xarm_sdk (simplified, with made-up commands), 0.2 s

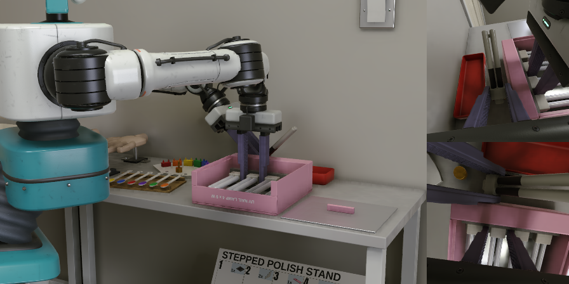R 536 33 36, 1 0 -100, 56 -83 0, 41. L 601 102 64, 39 -59 -71, -84 -55 0, 32. Base. Camera -234 -1244 416, 45 87 -19, 89 -46 -1
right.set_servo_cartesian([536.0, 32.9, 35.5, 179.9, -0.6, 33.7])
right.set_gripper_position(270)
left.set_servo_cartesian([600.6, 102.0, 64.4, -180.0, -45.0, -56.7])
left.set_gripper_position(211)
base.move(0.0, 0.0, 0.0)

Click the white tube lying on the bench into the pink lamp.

right.set_servo_cartesian([534.6, 32.4, 43.5, 179.9, -0.6, 33.7])
right.set_gripper_position(310)
left.set_servo_cartesian([600.6, 102.0, 64.5, -180.0, -45.0, -56.7])
left.set_gripper_position(0)
base.move(0.1, 0.0, 0.0)
